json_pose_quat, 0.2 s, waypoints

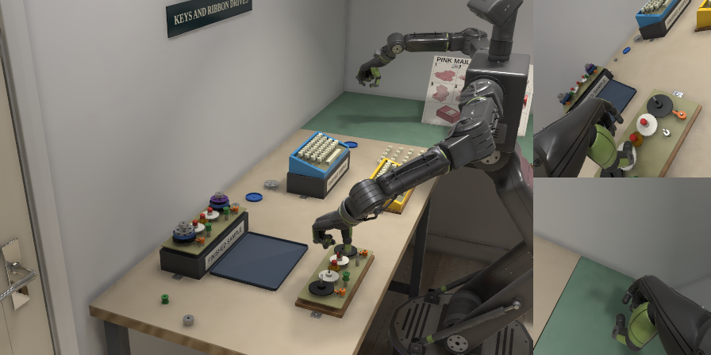R 522 -457 1000, 0 0 -100, 94 -33 1, 9, tips 17 30 106, 18 65 108, 6 43 74, -10 40 66, -22 39 59. L 306 685 906, 0 -2 -100, -90 43 -1, 22, tips 18 -23 115, 17 -75 119, 7 -44 89, -10 -40 66, -21 -39 60. Base. Camera -46 1935 1687, 36 -84 -41, -92 -39 0
{"right": {"position": [0.522, -0.457, 1.000], "rotation": [0.003, 0.816, 0.579, 0.001], "gripper": 0.009, "thumb": [0.017, 0.030, 0.106], "index": [0.018, 0.065, 0.108], "middle": [0.006, 0.043, 0.074], "ring": [-0.010, 0.040, 0.066], "little": [-0.022, 0.039, 0.059]}, "left": {"position": [0.306, 0.685, 0.906], "rotation": [0.006, 0.535, -0.845, 0.009], "gripper": 0.022, "thumb": [0.018, -0.023, 0.115], "index": [0.017, -0.075, 0.119], "middle": [0.007, -0.044, 0.089], "ring": [-0.010, -0.040, 0.066], "little": [-0.021, -0.039, 0.060]}, "base": [0.000, 0.000, 0.000]}

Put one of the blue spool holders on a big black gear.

{"right": {"rotation": [0.002, 0.816, 0.579, 0.001], "ring": [-0.010, 0.041, 0.065], "little": [-0.021, 0.039, 0.059]}, "left": {"gripper": 0.090, "thumb": [0.017, 0.009, 0.124], "index": [0.022, -0.104, 0.124], "middle": [0.005, -0.097, 0.125], "little": [-0.021, -0.039, 0.059]}}
